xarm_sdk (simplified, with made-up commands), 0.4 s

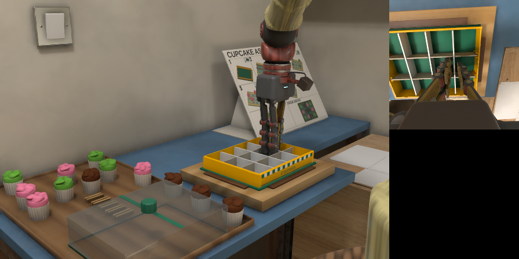R 305 -740 65, 0 1 -100, -41 -91 -1, 14. Camera 125 243 393, 35 -89 -28, -93 -36 0
arm.set_servo_cartesian([304.9, -740.0, 65.4, -179.7, 0.1, -24.3])
arm.set_gripper_position(90)

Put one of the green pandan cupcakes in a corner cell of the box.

arm.set_servo_cartesian([338.8, -719.8, 99.6, -179.7, 0.1, -25.9])
arm.set_gripper_position(335)
